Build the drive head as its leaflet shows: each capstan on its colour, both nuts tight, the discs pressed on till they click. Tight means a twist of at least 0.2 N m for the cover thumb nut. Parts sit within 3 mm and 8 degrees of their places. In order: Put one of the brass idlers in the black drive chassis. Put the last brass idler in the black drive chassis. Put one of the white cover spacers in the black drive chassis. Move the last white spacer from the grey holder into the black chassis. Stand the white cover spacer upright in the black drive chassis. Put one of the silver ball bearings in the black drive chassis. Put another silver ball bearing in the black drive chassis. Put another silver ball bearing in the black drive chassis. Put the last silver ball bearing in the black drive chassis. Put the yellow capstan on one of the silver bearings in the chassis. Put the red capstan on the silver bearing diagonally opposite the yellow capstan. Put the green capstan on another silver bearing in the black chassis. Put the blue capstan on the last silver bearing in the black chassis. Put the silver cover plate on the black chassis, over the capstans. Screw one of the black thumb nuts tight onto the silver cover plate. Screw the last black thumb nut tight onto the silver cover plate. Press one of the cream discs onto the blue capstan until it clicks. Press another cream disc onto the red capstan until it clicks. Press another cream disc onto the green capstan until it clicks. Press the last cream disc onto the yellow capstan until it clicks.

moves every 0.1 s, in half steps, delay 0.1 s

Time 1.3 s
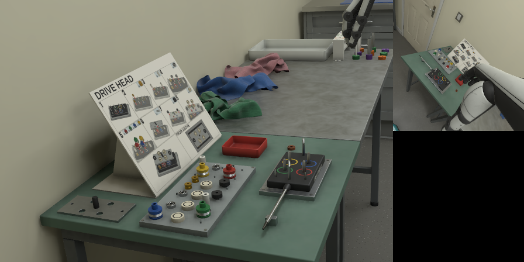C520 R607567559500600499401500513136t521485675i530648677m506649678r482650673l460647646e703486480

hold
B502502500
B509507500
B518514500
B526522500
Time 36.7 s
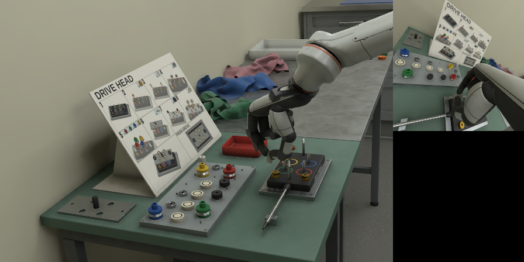C520 R534625531496600503446496584001t525550654i526580657m509563589r486560580l469559572e634531444

R552502515502508496500
R530502510
R513500506501502497500
R504500502
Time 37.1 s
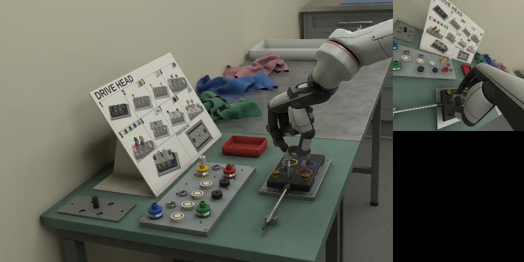C520 R543625533497600504450496586001t525550654i526580657m509564589r486560580l469559572e638532438

hold
hold
hold
hold
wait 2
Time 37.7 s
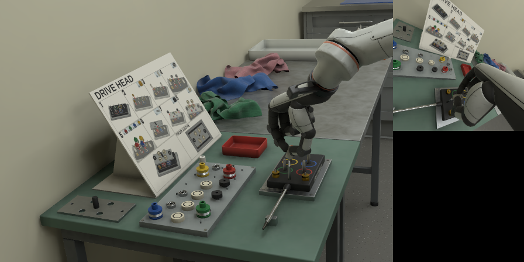C520 R543625534498600504450496587001t525550654i526580657m509564589r486560580l469559572e638532438

hold
hold
R500500500
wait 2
R499502503491500494500
R498502504483500487500
R494502506477500486500
R494500506477500486500
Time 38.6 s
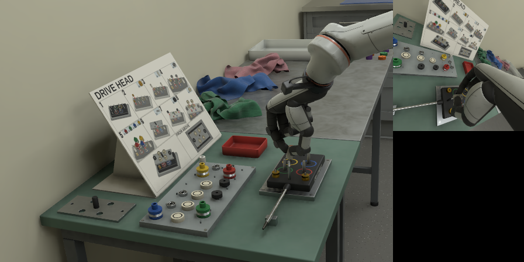C520 R543625534504600495450506587001t525550654i526580657m509564589r486560580l469559572e635531441

R496502505477500486500
R498502504480500487500
R498500504487500491500
hold
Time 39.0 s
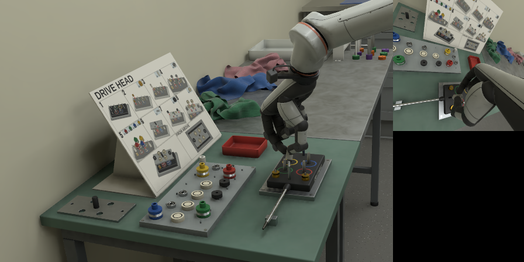C520 R543626534514597480452524584001t525550654i526580657m509564589r486560580l469559572e626529450

R502500499
hold
hold
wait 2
R500500500
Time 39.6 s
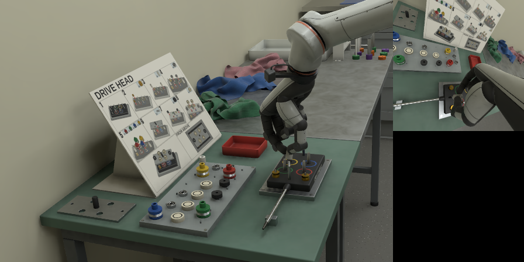C520 R543626534514597479452525584001t525550654i526580657m509564589r486560580l469559572e624529451

R500502500499500498500
R500504500
R500508500
R500512500
R499514498
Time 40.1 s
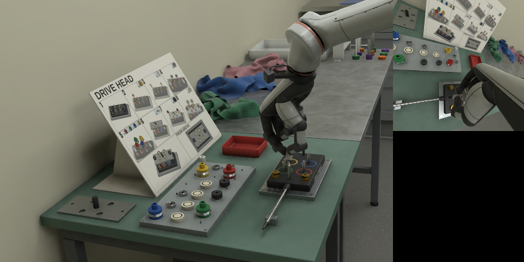C520 R543626534515597479452526584001t525550654i526580657m509564589r486560580l469559572e624529451

R499498498
hold
hold
R502500499
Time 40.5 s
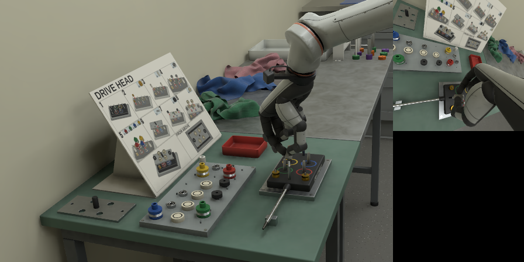C520 R543626534515597479452526584001t524549654i526580656m509564589r486560580l469559572e624529452

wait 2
R500500500t501506498i501495498r499501499
R500504500t501505499i501497499
R500508500m500500501r500501500
R502512499l500500501
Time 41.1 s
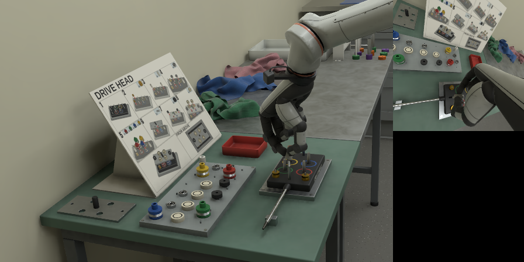C520 R543627534515597479452526584001t525550655i526580657m509564589r486561579l469559572e624529452

R502514499i500495498
R501514497t501506497
R499512498i501494497l501500500
R500510500t501505498i501496498
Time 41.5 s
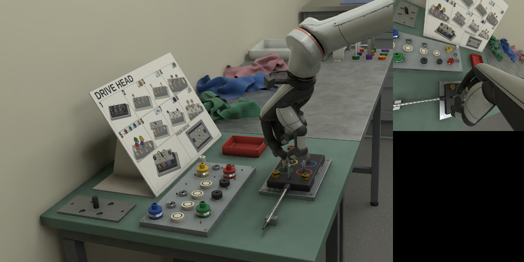C520 R543629534515596478452526584001t524550655i526580657m509564589r486561580l468559573e623529452

R500514500t501506498
R500498500t502507497i501495498
hold
hold
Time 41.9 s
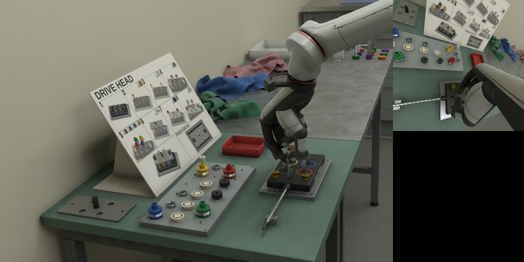C520 R543630534515596478452526584001t524549654i526579657m509564589r486561580l469559573e623529452

Rm500500499
hold
hold
R498500501t501505498i500497498
R497502502m500500501
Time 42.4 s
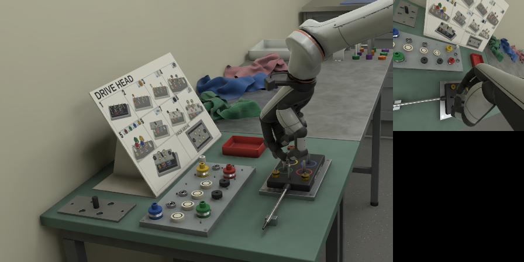C520 R543630534515597479452526584001t525549654i526579657m509564589r486561580l469559573e623529452

hold
R499500498t502507498i501496498
Rt502508497i501495498
R502500499t502509497i501494497
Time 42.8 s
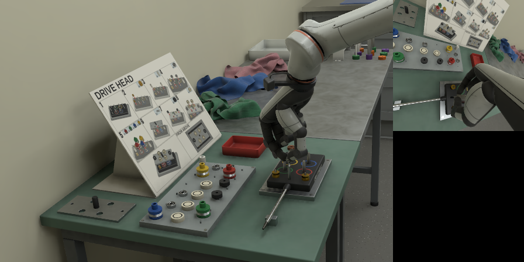C520 R543630534515597479452526584001t524549655i526579657m509564589r486561580l469559573e623529452

Rt502509496i501493496
R501500502
R501500502m500500499
R499500503t501510496
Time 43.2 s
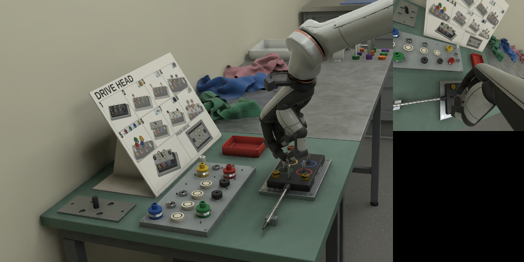C520 R543630534515597479452526584001t525549655i526579657m509564589r486561580l469559573e623529452

R499500503
hold
hold
R499500498
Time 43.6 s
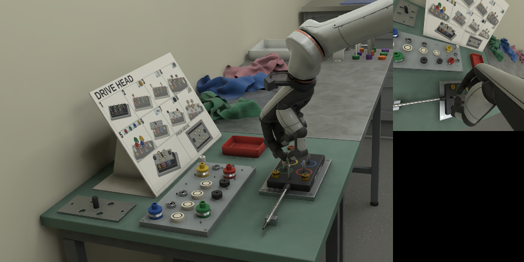C520 R543630534515597479452526584001t524549655i526579657m509564589r486561580l469559573e623529452

hold
hold
hold
R499506498
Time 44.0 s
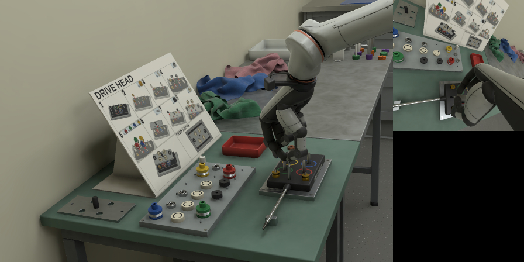C520 R543630534515597479452526584001t524550655i526580657m509564589r486561580l469559573e623529452

R499510498
R499514498
R499514498
R501512497
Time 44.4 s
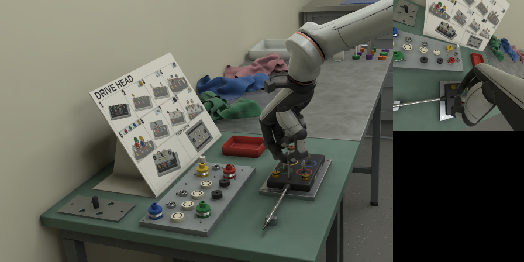C520 R543632534515597479452526584001t523550655i526580657m509564589r486561580l469559573e623529453

R500498500
R500498500
hold
hold
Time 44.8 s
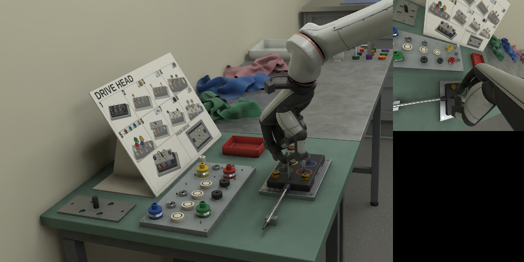C520 R543632534515597479452526584001t524550655i526580657m509564589r486561580l469559573e623529453

hold
Rt503509496r499500499
R499500498
hold
R496502498
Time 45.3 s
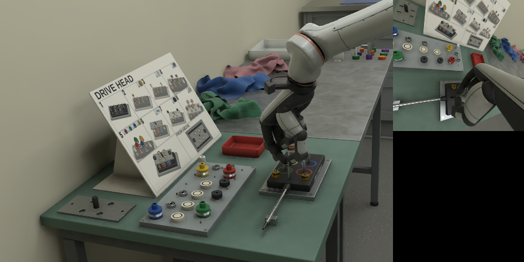C520 R543632534515597479452526584001t524550655i526580657m509564589r485561579l469559572e623529453

hold
R498502497
hold
R501502497
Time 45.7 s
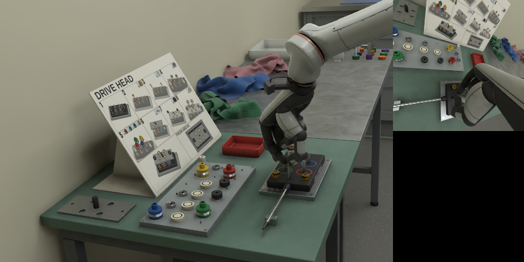C520 R543632534515597479452526584001t524550654i526580657m509564589r485561579l469559572e623529453

hold
R502500499
R501500502
hold
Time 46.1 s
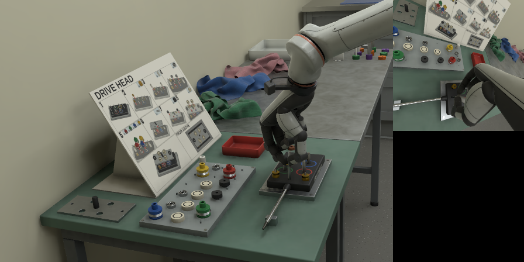C520 R543632534515597479452526584001t524550655i526580657m509564589r485561579l469559572e623529452

R498500501t502507497i501495498
Rt502508496i501494497
Rt502509496i501493497
Rt502510495i501492496
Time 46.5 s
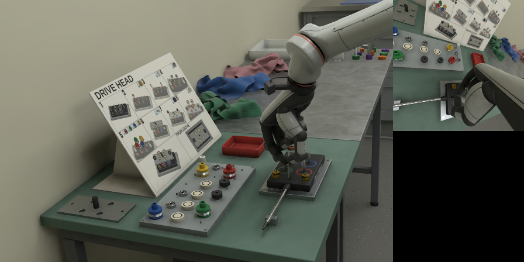C520 R543632534515597479452526584001t525549655i526580657m509564589r485561579l469559572e623529453

R499500498
Rt502510496
hold
hold
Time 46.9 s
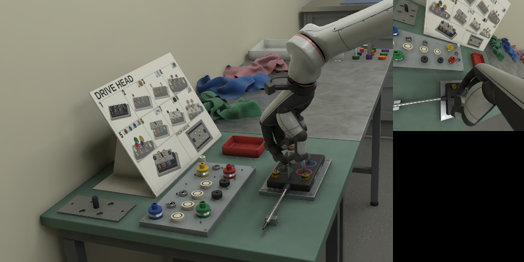C520 R543632534515597479452526584001t525550655i526580657m509564589r485561579l469559572e623529453

R497502499
R497506499
R500512500
R500514500
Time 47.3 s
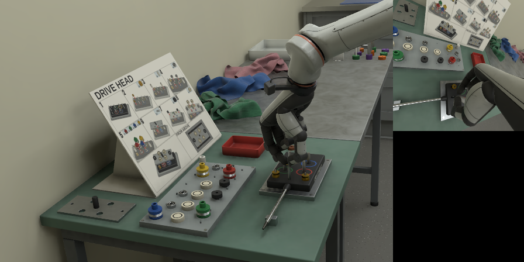C520 R543632534515597479452526584001t524550655i526580657m509564589r485561579l469559572e623529453

R498496501
hold
hold
hold
